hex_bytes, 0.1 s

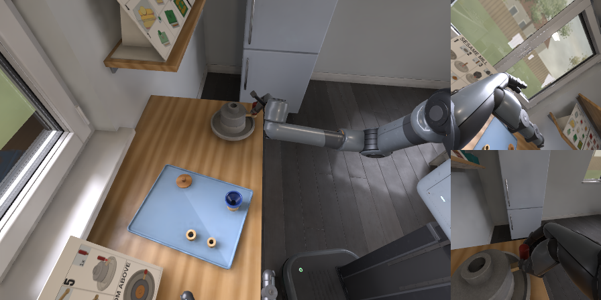R 133 664 729, -47 80 36, 57 -3 82, 14, tips 17 32 123, 25 63 124, 6 63 123, -14 43 57. L 11 380 40, -24 -4 97, 97 1 24, 96, tips 17 13 122, 29 -106 124, 6 -107 125, -18 -107 121. Camera 1653, 1 79 61, 100 -1 0

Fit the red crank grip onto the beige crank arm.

7FA801807800800800FE8800800800800800800800800800800800800800800800800800800000800800800800800800800800800800800800
